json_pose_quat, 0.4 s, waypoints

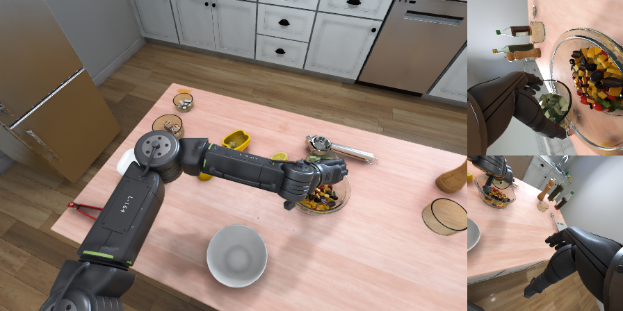R 347 36 1216, 0 0 -100, 100 0 0, 81, tips 13 -10 103, 18 89 104, 3 90 105, -11 90 102, -24 88 86. L 651 353 1067, 39 66 -64, -84 54 4, 81, tips 14 8 104, 18 -95 100, 3 -92 105, -10 -89 102, -23 -85 87. Camera 299 104 1651, 21 54 -81, 92 -39 -3
{"right": {"position": [0.347, 0.036, 1.216], "rotation": [0.000, 0.707, 0.707, -0.002], "gripper": 0.081, "thumb": [0.013, -0.010, 0.103], "index": [0.018, 0.089, 0.104], "middle": [0.003, 0.090, 0.105], "ring": [-0.011, 0.090, 0.102], "little": [-0.024, 0.088, 0.086]}, "left": {"position": [0.651, 0.353, 1.067], "rotation": [0.362, -0.429, 0.799, 0.217], "gripper": 0.081, "thumb": [0.014, 0.008, 0.104], "index": [0.018, -0.095, 0.100], "middle": [0.003, -0.092, 0.105], "ring": [-0.010, -0.089, 0.102], "little": [-0.023, -0.085, 0.087]}}

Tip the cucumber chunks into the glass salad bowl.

{"right": {"position": [0.346, 0.036, 1.216], "rotation": [0.000, 0.707, 0.707, -0.001]}, "left": {"position": [0.649, 0.340, 1.058], "rotation": [0.473, -0.362, 0.760, 0.260], "gripper": 0.074, "thumb": [0.010, -0.021, 0.105], "index": [0.016, -0.065, 0.106], "middle": [0.005, -0.067, 0.106], "ring": [-0.008, -0.081, 0.104]}}
